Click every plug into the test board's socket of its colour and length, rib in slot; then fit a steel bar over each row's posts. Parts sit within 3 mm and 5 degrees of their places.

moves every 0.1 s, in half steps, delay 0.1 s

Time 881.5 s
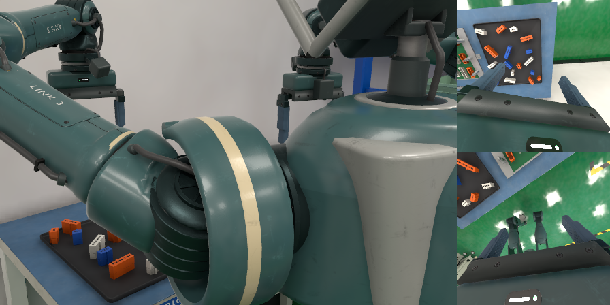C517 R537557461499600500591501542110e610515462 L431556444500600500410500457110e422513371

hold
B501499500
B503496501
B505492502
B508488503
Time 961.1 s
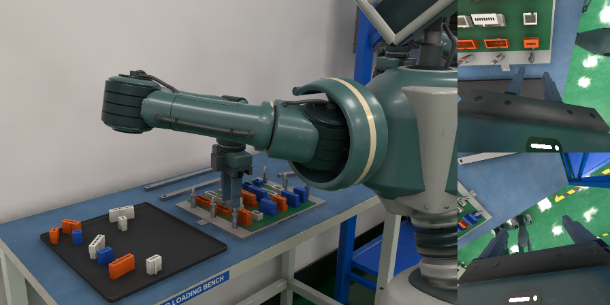C517 R617557564500600500591500541110e680532539 L496603483500600500540500409036e457534425

L417500408498574501500e519536359
L417500408498574501500e532544362
L417502408498572501500
L417506408499572503500
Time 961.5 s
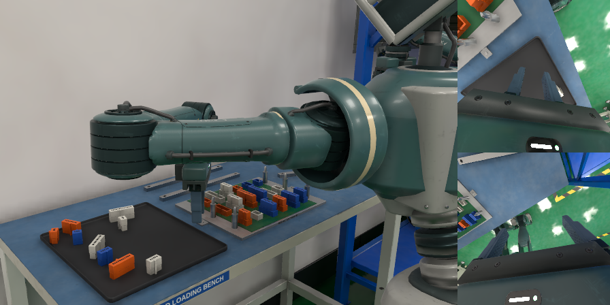C517 R617557564500600500591500541110e680532539 L478603463501600501486501401036e461541393

L422516412499568503500
L430524421497560502500
L448522443497544502500e535520457
L467518466498528501500e521518477
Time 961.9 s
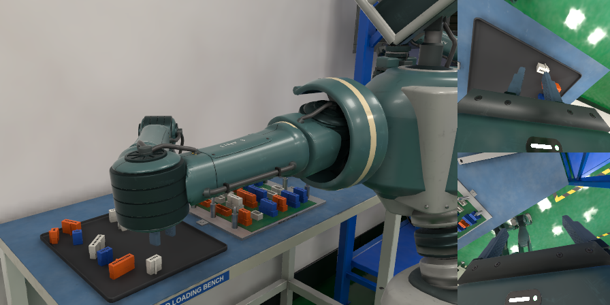C517 R617557564500600500591500541110e680532539 L463607445500600500442500418036e473549372

L483510484e510510489
L492504495498504501500e500500500
Le498500501
hold
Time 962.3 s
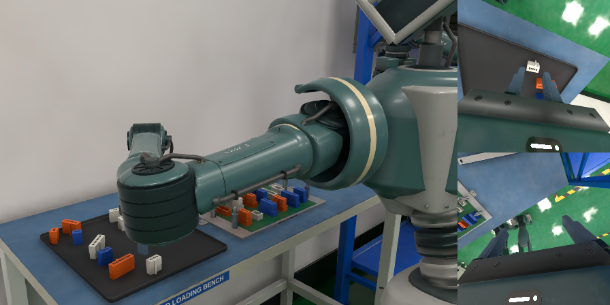C517 R617557564500600500591500541110e680532539 L460609442500600500435500424036e476552369

hold
L503510501
L504522502
L502530503
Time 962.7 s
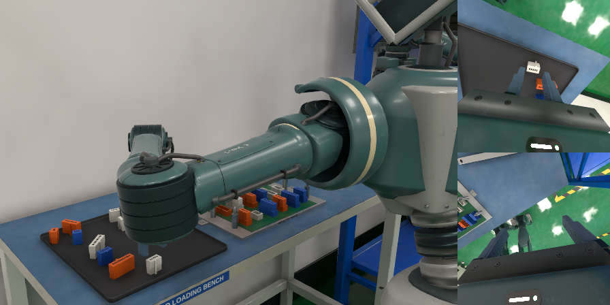C517 R617557564500600500591500541110e680532539 L460610442500600500435500424036e475552369

L500532500
L500524500
L500516500501500502464
hold
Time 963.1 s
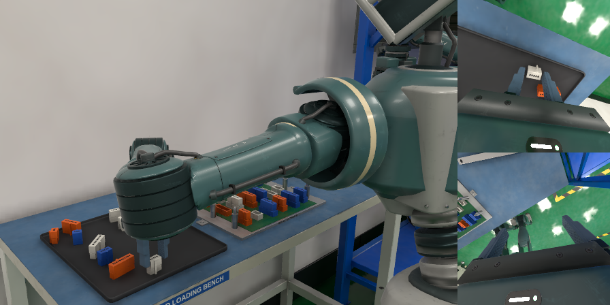C517 R617557564500600500591500541110e680532539 L460616442500600500435500424036e475551369

hold
hold
L500496500
L500480500
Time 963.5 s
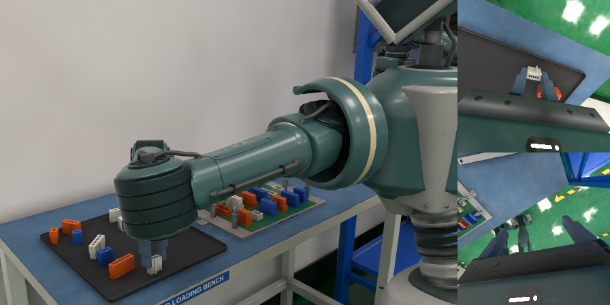C517 R617557564500600500591500541110e680532539 L460617442499600500435499424027e475551369

L501460502
L505440508502498499500
L513430518499492498500
L531442542499482498500
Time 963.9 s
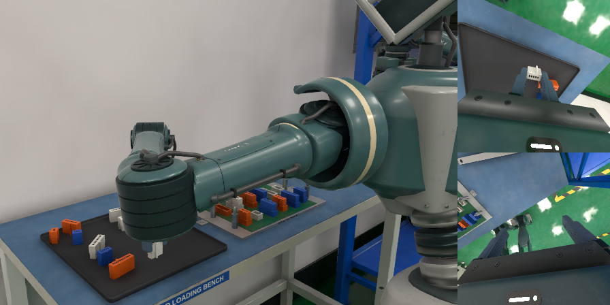C517 R617557564500600500591500541110e680532539 L461606443500600501436500423027e475551369

L548462569500474500500
L562482589500466500500
L572494601502458499500
L576500608502456499500e448452629
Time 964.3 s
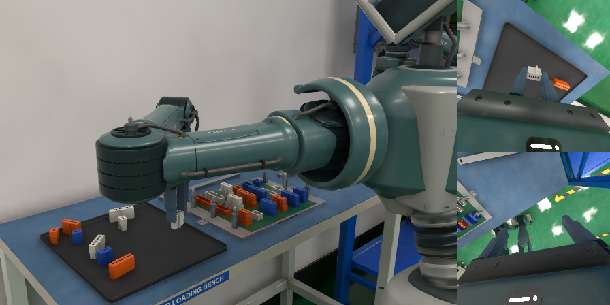C517 R617557564500600500591500541110e680532539 L472599459499600500455499411027e466545382

L575502609502458499500e461452642
L575500609502456499500e476454644
L576500608502456499500e493462648
L576500608502456499500e508472646
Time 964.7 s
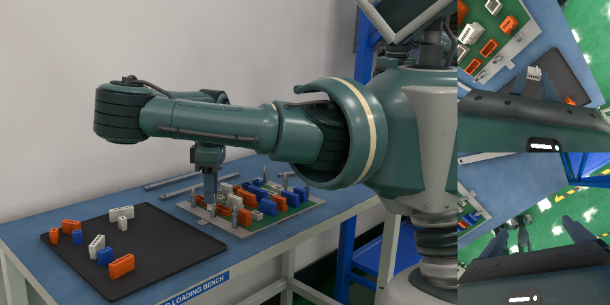C517 R617557564500600500591500541110e680532539 L489599483499600499487499401027e457534413

L575500609503456498500e523480639
L575500609503456498500e536486633
L576500611502458499500e546490627
L575500609502458499500e558492620
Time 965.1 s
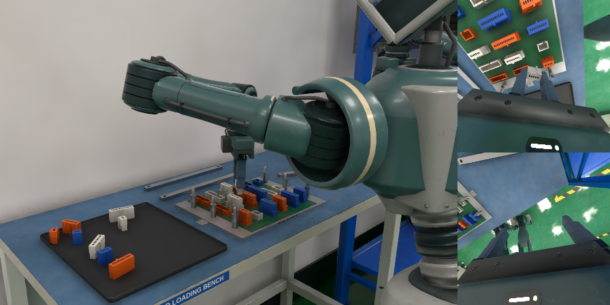C517 R617557564500600500591500541110e680531539 L505599507500600499519499402027e461529444

L575500609502456499500
L575500609502456499500
L574502607502458499500
L566506598503462501500
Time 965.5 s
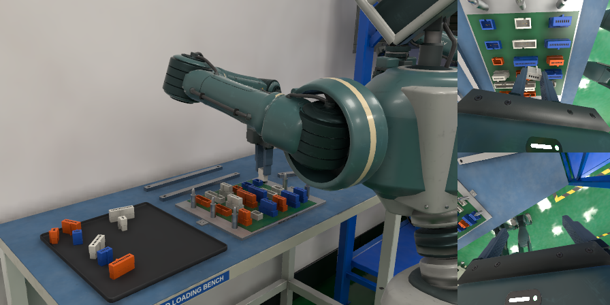C517 R617557564500600500591500541110e680532539 L522599530500600499550499413027e476529470

L552514581503468501500
L533524553503478501500
L515532528502488499500
L503530512
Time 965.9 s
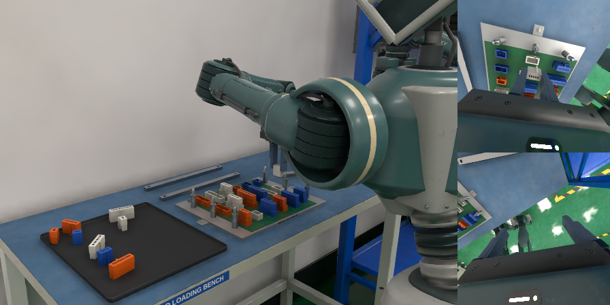C517 R617557564500600500591500541110e680532539 L533603545500600499566500425027e491533484

L499524506
L498514501
hold
hold
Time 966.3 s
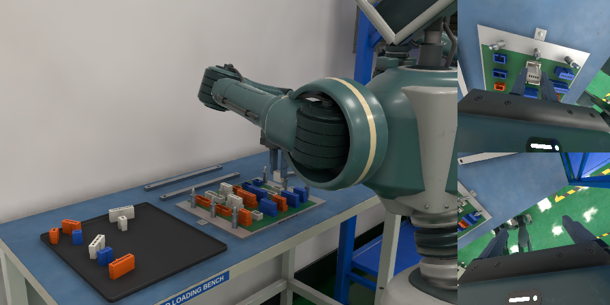C517 R617557564500600500591500541110e680532539 L533607546500600500567500426027e492536485

L498500501
hold
L500508500
L500514500
L499516503
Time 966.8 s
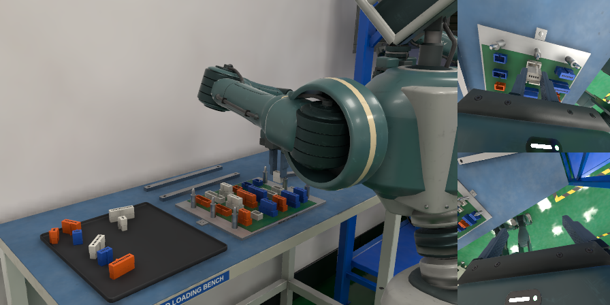C517 R617557564500600500591500541110e680532539 L533608546500600500567500426027e492536485

L499516503
L500516500
L500516500
L500518500
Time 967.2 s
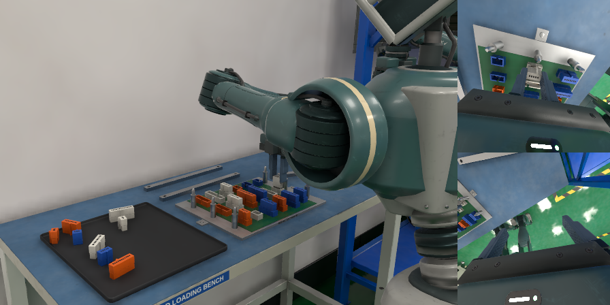C517 R617557564500600500591500541110e680532539 L532612546500600500567500426027e492538486

L498522501
L498526501
L498528501
hold
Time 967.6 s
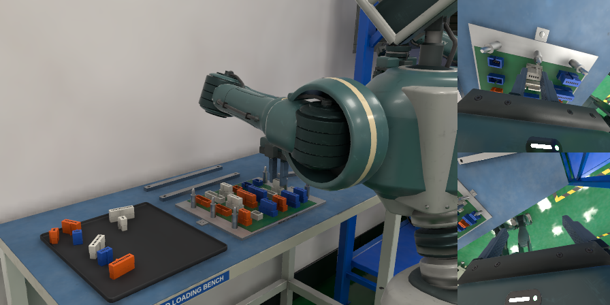C517 R617557564500600500591500541110e680532539 L532614546500600500567500426027e493540486

hold
L498508501
L498500501
L498498501
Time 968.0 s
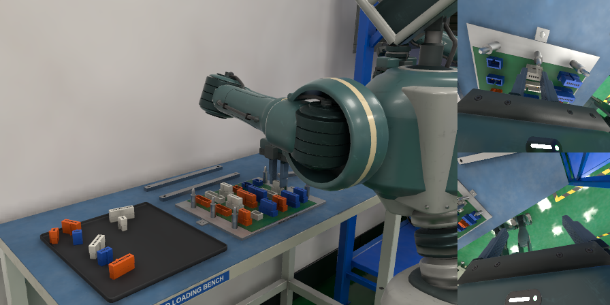C517 R617557564500600500591500541110e680532539 L533615546500600500567500426027e493540486

hold
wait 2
L498498501501500502510
L500498500501500502506
L500498500
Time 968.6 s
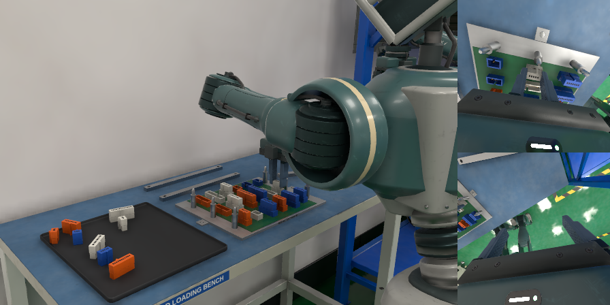C517 R617557564500600500591500541110e680532539 L532615546500600500567500426028e493540486

hold
L501496502
L500480500
L497462499500500500534
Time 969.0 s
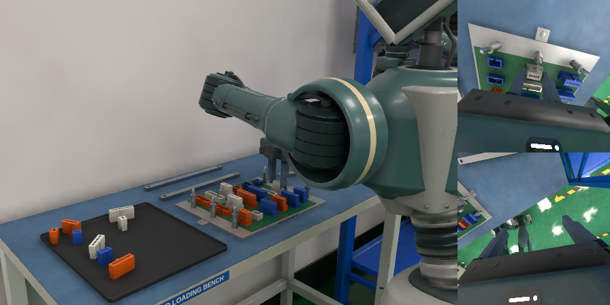C517 R617557564500600500591500541110e680532539 L532614546500600500567500426033e493540486

L483452492500494500500
L463452483500486500500
L429470469500474500500e447474455
L400490456500462500500e433480441
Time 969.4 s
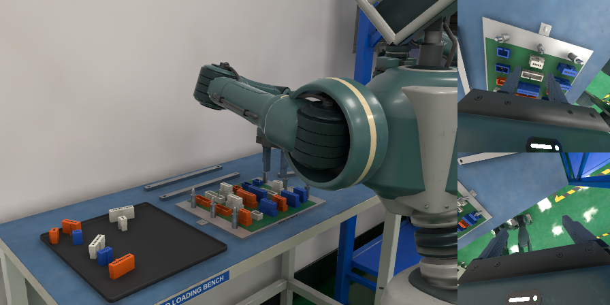C517 R617557564500600500591500541110e680532539 L528605544499600500571501429055e489534483

L384500450499456498500e427488428
L378500448499456498500e432494424
L375502446500454500500e439496420
L375500446500454500500
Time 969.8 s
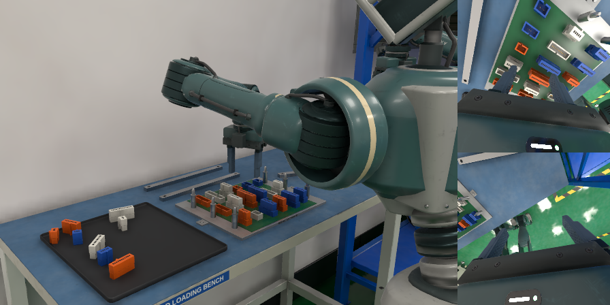C517 R617557564500600500591500541110e680531539 L504603534500600500589500455067e473531467

L375500446498454501500
L376500445498454501500
L376500445498454501500
L375500446500454500500
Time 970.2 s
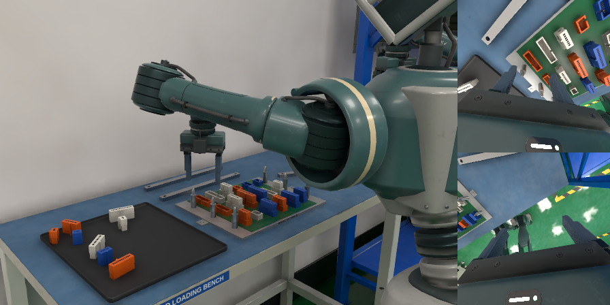C517 R617557564500600500591500541110e680532539 L477604521500600500599500489067e463532450

L375500446500454500500e482502441
L376502445500454500500
L381510449500456500500
L393522453498460501500
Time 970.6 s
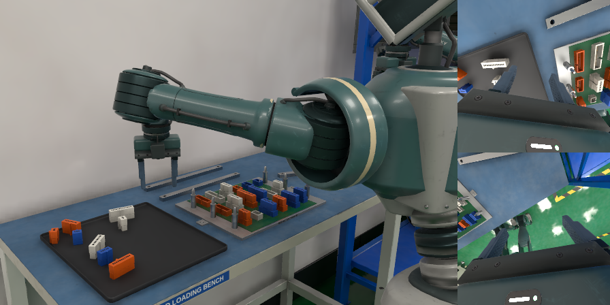C517 R617557564500600500591500541110e680532539 L449603509500600501597500524067e458533436

L420524465498470501500
L451520478500482500500
L478510490501492502500
hold
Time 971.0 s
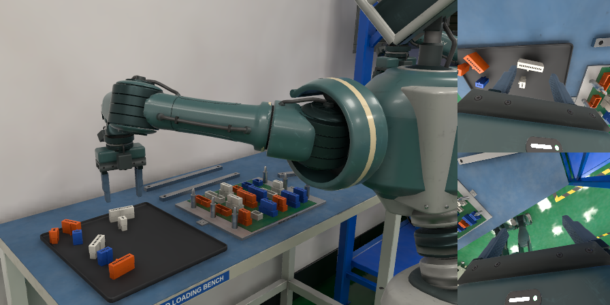C517 R617557564500600500591500541110e680532539 L431608501501600500589499546067e457537433

hold
L501500502
L501504502
L498514501
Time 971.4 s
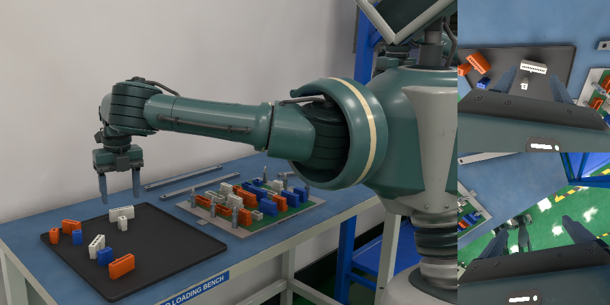C517 R617557564500600500591500541110e680532539 L430608501500600500588500547067e457537432

L498524501
L500530500
L500532500
L500526500
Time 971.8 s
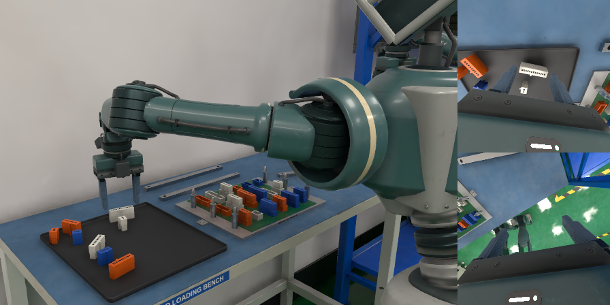C517 R617557564500600500591500541110e680532539 L430613501500600500588500547067e457539433

L500516500500500500460
L500508500500500500460
L501502502500500500460
L501500502500500500490
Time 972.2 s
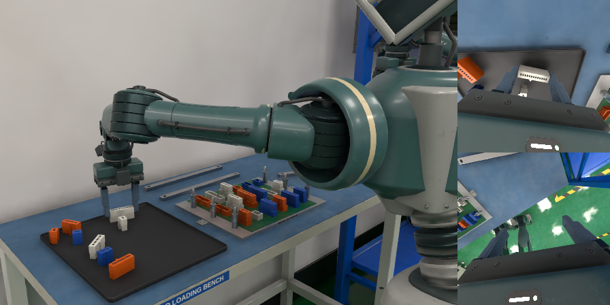C517 R617557564500600500591500541110e680532539 L430617501500600500588500547060e457541434

L500496500500500500490
L500478500500500500490
L501456502500498500500
L508436505500492500500e503464493
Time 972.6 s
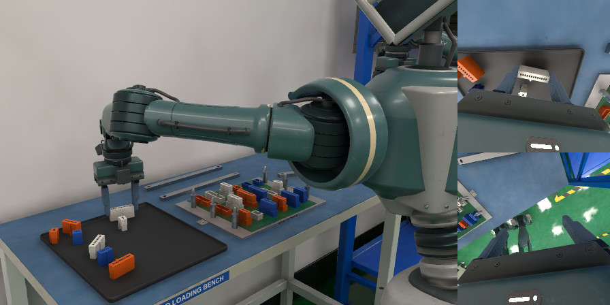C517 R617557564500600500591500541110e680532539 L430615501500600500588500547059e457540434

L521426511500482500500e504460495
L548440524499458498500
L573464537499434498500
L592484549500418500500
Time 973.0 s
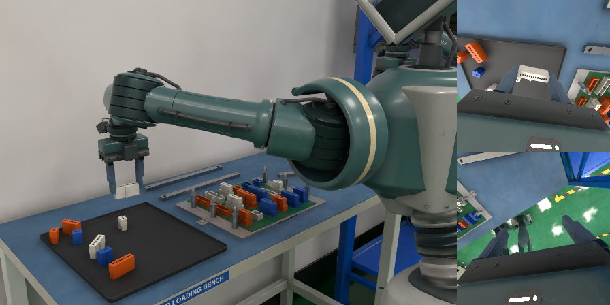C517 R617557564500600500591500541110e680532539 L436601504500600501579500562059e458533433

L601494553500408500500
L605500555499404498500
L606500557499404498500e524480561
L606500557501402497500e529476562
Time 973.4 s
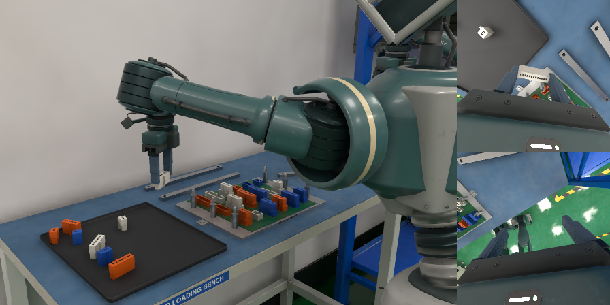C517 R617557564500600500591500541110e680532539 L457599515499600500523500597059e461529442

L604500553502404499500
L596506549500412500500
L581512544499424498500
L554524530501448497500
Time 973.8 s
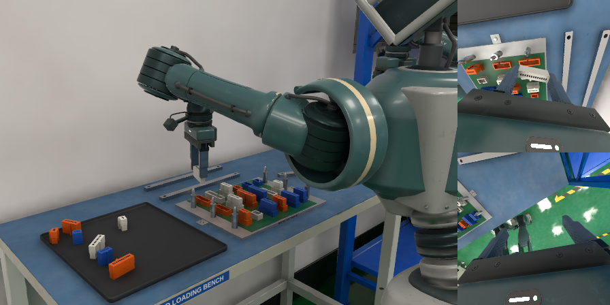C517 R617557564500600500591500541110e680532539 L479600527499600500455500589059e468525456

L528532515502472499500
L512532504500488500500
L503526501
hold
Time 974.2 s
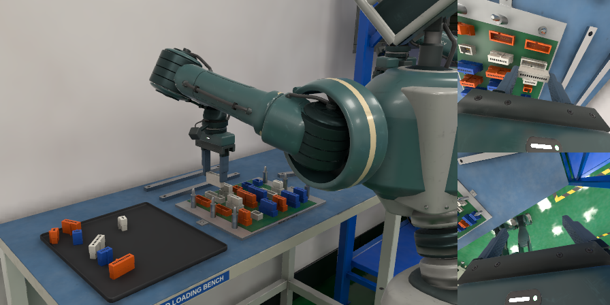C517 R617557564500600500591500541110e680532539 L488606531500600500433500574059e471526463

L500504500
L500500500
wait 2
L500508500
L498516501
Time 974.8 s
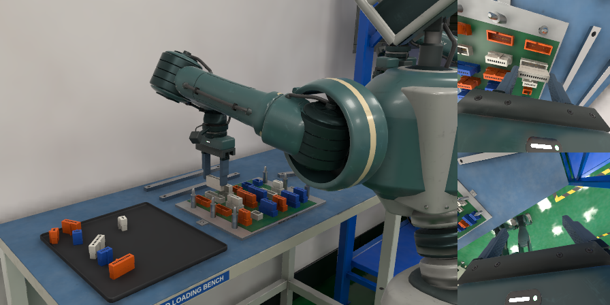C517 R617557564500600500591500541110e680532539 L487607531500600500433500574059e471527463

L498518501
L500514500
L500514500
L500518500
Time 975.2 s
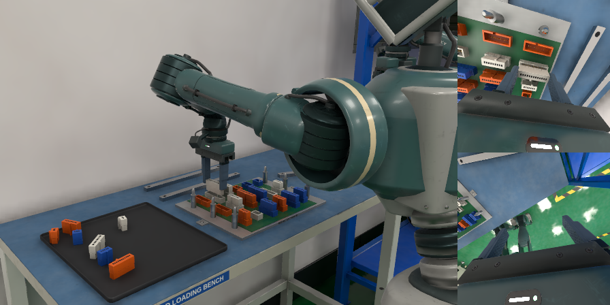C517 R617557564500600500591500541110e680532539 L487611532500600500433500574059e471529464

L500520500
L500522500
L500524500
L500526500
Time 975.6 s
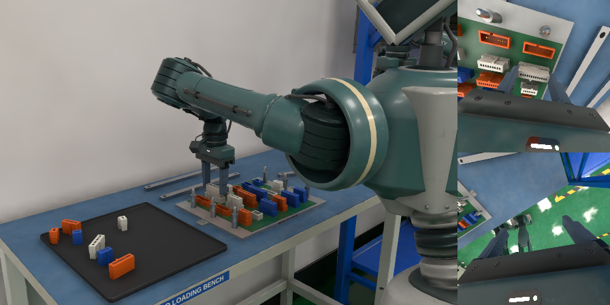C517 R617557564500600500591500541110e680532539 L487614531500600500433500574059e471531464

L500526500
hold
L500508500
L500500500
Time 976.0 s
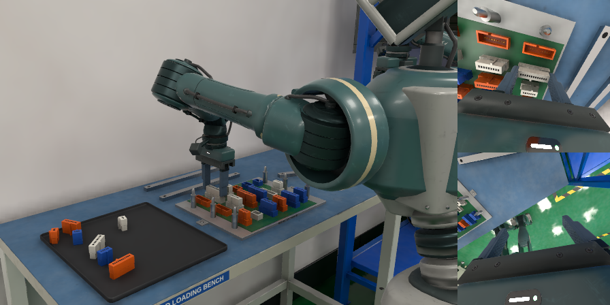C517 R617557564500600500591500541110e680532539 L487615531499600500433500574059e471531464

L500496500
hold
hold
L500496500500500500510
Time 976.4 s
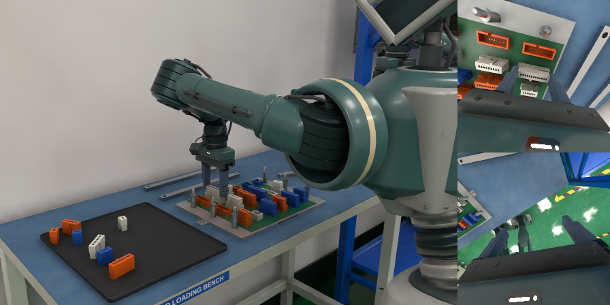C517 R617557564500600500591500541110e680532539 L487615531499600500433500574059e471531464

L500496500500500500506
L500498500
hold
L500490500
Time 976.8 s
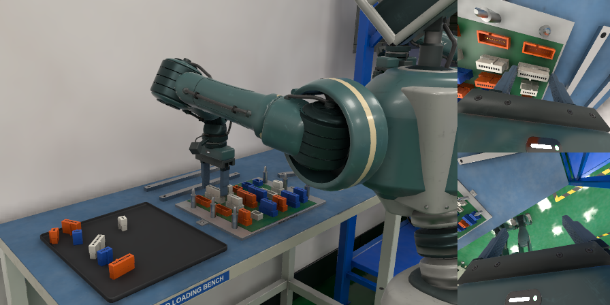C517 R617557564500600500591500541110e680532539 L487614531499600500433500574065e471531464

L500470500
L491454494500502500462
L477448481500504500500
L451460460500506500500
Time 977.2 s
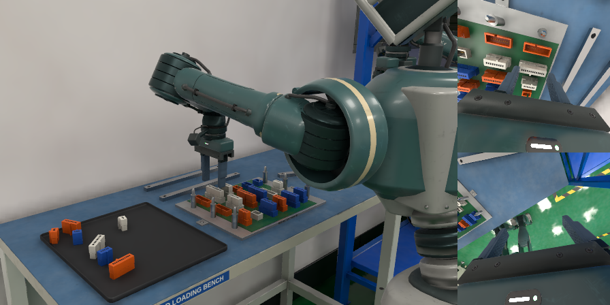C517 R617557564500600500591500541110e680532539 L486607530499600500434500575052e471528462

L423482437500508500500e464488426
L404496421500510500500e460498412
L395500414500510500500e463504406
L391502412500510500500
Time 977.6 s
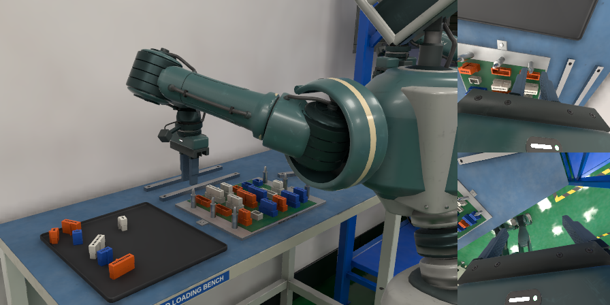C517 R617557564500600500591500541110e680532539 L468603516499600501438499579027e463525447

L391502412500512500500
L394508413498512501500
L399516417498510501500e486536429
L417522431498508501500
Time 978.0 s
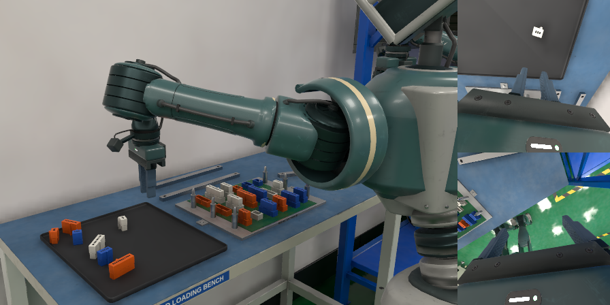C517 R617557564500600500591500541110e680532539 L445604497500600501446499584027e458529427

L443524453500506500500
L469516477
L488508491
hold
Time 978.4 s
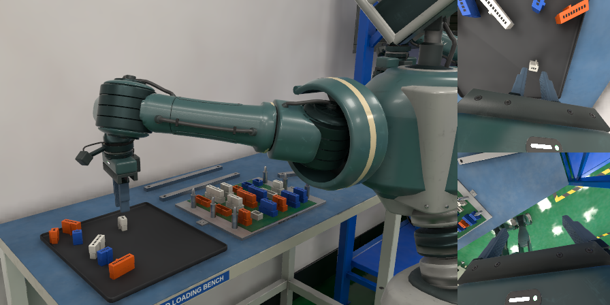C517 R617557564500600500591500541110e680532539 L434609487500600500449500586027e456534418

hold
hold
L503510501
L503522501500502500500
L501532502
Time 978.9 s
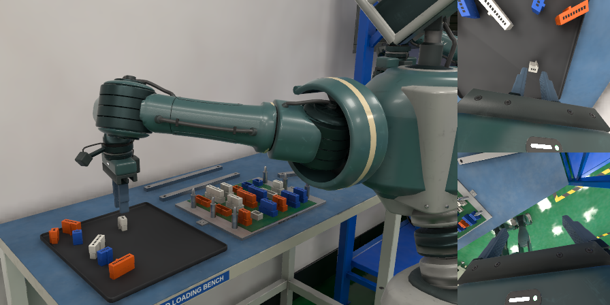C517 R617557564500600500591500541110e680532539 L434610487500600500449500586027e456535418

L500532500
L500524500
L500516500500500500473
L500508500
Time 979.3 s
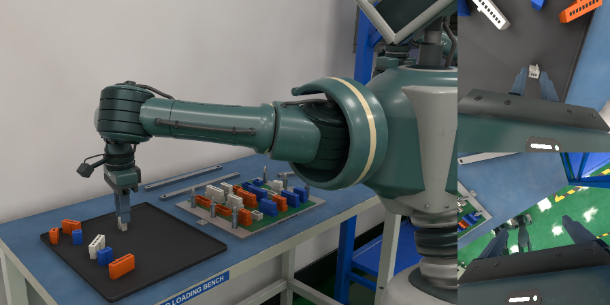C517 R617557564500600500591500541110e680532539 L434616487500600500449500586027e456537420

hold
hold
L500498500
L500480500
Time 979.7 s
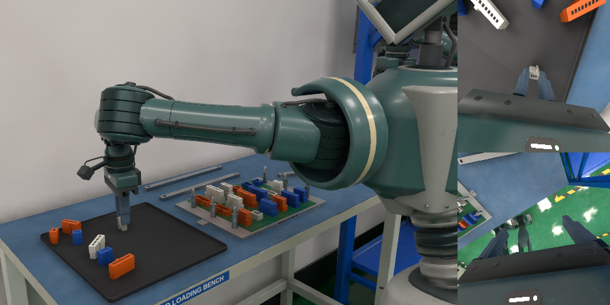C517 R617557564500600500591500541110e680532539 L434617488500600500449500586019e456537420

L500456500
L507434500500508500500
L519426505500520500500
L542440507498542501500e505474492
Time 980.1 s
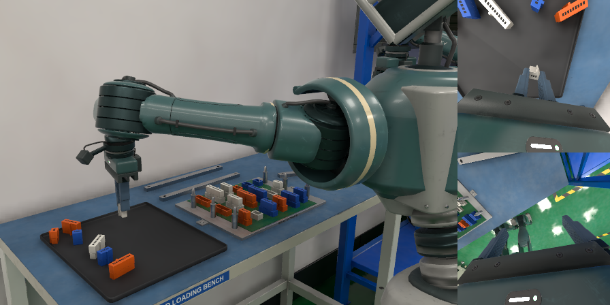C517 R617557564500600500591500541110e680532539 L435606488500600501453499588019e456535418

L565464509498566501500
L579484514500584500500
L588496516499592498500
L590502517499594498500
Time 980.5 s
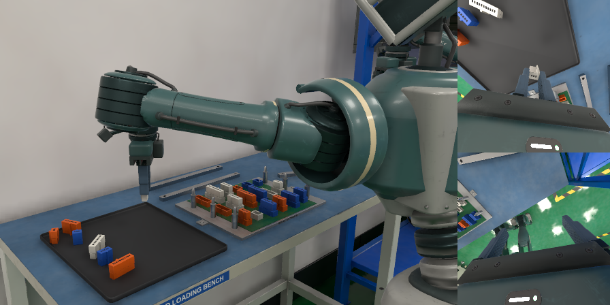C517 R617557564500600500591500541110e680532539 L450599490499600500505500600019e457531416

L590502517500596500500e501490521
L590500517500596500500e502486527
L590500517500596500500e502490529
L592502516500596500500e503492536
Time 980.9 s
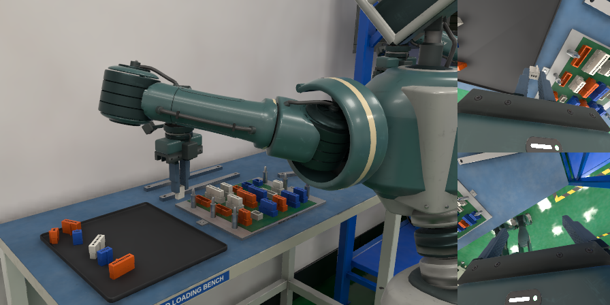C517 R617557564500600500591500541110e680532539 L470599494499600500571501571019e457529421

L592500516500596500500e505492542
L590500517499596498500e507492550
L590500517499594498500e509490553
L589500515500594500500
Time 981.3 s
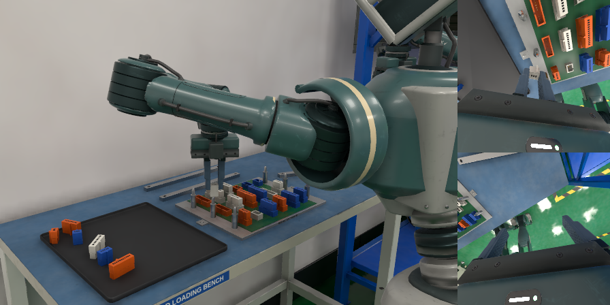C517 R617557564500600500591500541110e680532539 L491599498500600500600500504019e458528431

L589502515500594500500
L582506515499588498500
L571512512499576498500
L547522508502550499500e515502540
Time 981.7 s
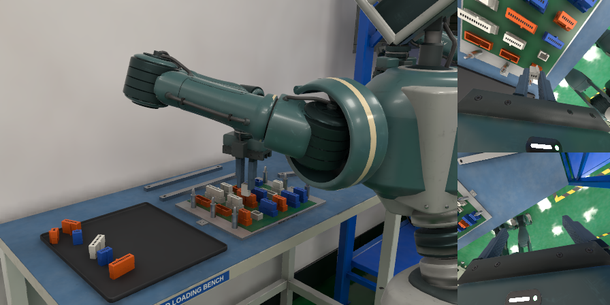C517 R617557564500600500591500541110e680532539 L509600501500600500580500440019e462527444

L526532505502526499500e509508525
L509532504500510500500
L500526500
L500514500
